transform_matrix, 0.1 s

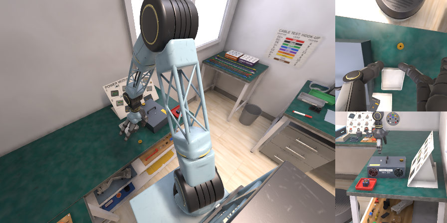R 581 21 114, -1 4 -100, -21 98 4, 38, tips 0 -32 176, 30 125 156, 0 29 178, -30 125 157. Camera 7 158 862, 57 -38 -73, -55 -84 0
matrix: -0.977 -0.214 -0.007 0.581 -0.215 0.976 0.039 0.021 -0.002 0.039 -0.999 0.114; gripper: 0.038; thumb: 0.000 -0.032 0.176; index: 0.030 0.125 0.156; middle: 0.000 0.029 0.178; ring: -0.030 0.125 0.157

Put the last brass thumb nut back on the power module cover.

matrix: -0.976 -0.216 -0.010 0.552 -0.216 0.975 0.046 0.041 0.000 0.047 -0.999 0.092; thumb: 0.000 -0.033 0.176; index: 0.030 0.126 0.157
